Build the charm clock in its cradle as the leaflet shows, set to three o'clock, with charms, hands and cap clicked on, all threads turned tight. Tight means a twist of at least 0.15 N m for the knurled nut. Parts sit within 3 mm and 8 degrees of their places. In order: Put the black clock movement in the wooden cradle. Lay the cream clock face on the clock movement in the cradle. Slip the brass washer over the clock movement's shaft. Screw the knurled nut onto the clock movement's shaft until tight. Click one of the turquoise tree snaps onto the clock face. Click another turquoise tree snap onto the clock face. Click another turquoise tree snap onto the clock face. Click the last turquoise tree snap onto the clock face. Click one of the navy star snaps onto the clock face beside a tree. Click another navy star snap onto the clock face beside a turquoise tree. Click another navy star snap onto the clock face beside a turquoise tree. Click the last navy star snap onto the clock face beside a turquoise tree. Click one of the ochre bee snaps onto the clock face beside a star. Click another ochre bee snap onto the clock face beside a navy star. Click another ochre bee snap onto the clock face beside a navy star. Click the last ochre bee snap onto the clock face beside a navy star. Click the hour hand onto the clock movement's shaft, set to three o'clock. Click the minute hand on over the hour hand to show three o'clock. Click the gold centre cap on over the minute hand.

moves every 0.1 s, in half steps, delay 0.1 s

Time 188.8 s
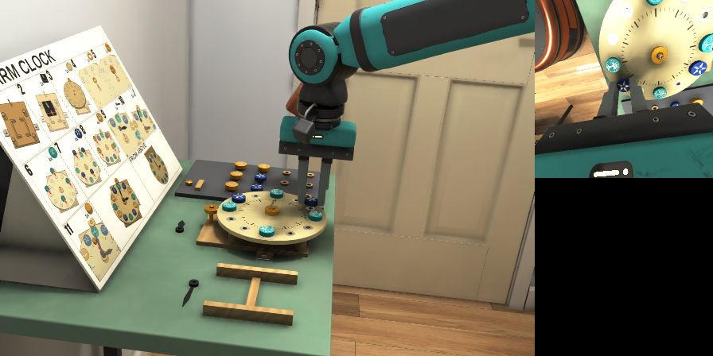C523 R520594465500600500401500512019

R500516498
R502514499
R502516499
R500516498
R500514498
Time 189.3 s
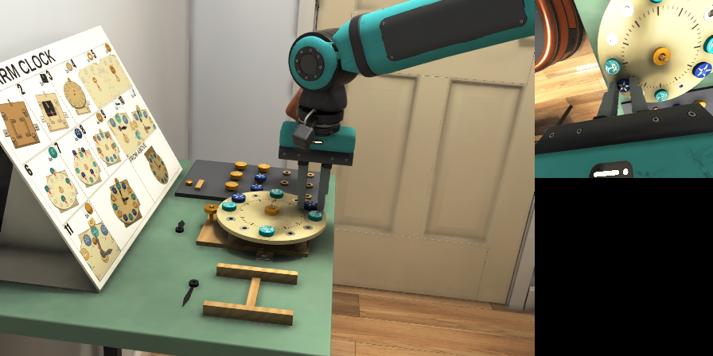C523 R520595465500600500401500512019

R500506498
R500498498
R500496498
hold
hold
R501496496500500500510
R501496496500500500508
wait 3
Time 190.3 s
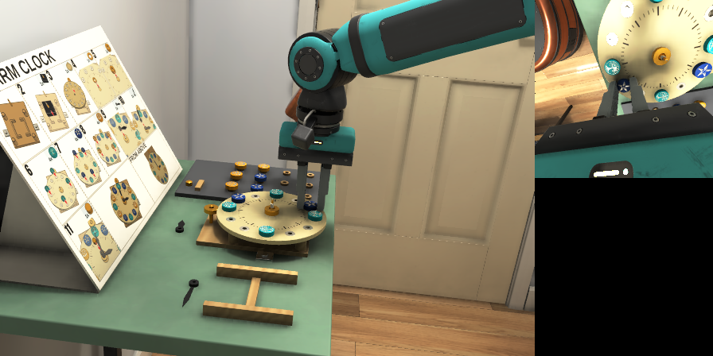C523 R520595465500600500401500511028

hold
R502494500
R502482500
R500470502
R485466519
